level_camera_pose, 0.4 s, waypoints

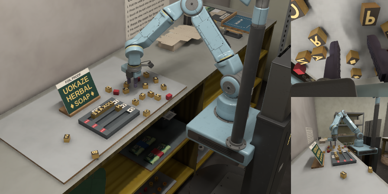R -54 987 1514, 0 100 0, -69 0 72, 37. Camera 1064, 0 57 82, 100 0 0
R487747628500600500431500572037

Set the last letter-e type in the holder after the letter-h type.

R501749664500600499440500580037
